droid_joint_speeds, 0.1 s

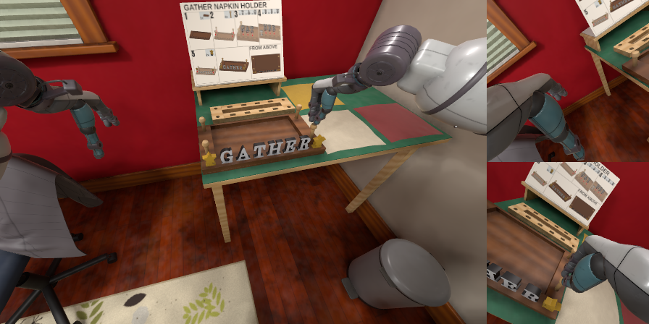R joints 101 77 -60 122 62 -69 45, 696 -376 115, 2 1 -100, 100 1 2, 0, tips 22 48 154, 30 65 155, 6 64 155. L joints 82 49 -27 120 48 -98 40, 731 279 135, 0 0 -100, -100 0 0, 119, tips 22 14 152, 30 -130 154, 6 -130 154. Torso joints 273. Base. Camera 256 -18 460, 65 -15 -75, -23 -97 0

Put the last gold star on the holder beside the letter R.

[-0.02, -0.05, -0.02, -0.05, 0.02, -0.08, -0.01, 1.00, 0.010, 0.043, -0.009, 0.000, -0.028, -0.009, 0.000, 0.000, 0.000, 0.00, 0.00, 0.00, 0.00, 0.00, 0.00, 0.00, 0.00, 0.000, 0.000, 0.000, 0.000, 0.000, 0.000, 0.000, 0.000, 0.000, 0.000, 0.000, 0.000, 0.00]
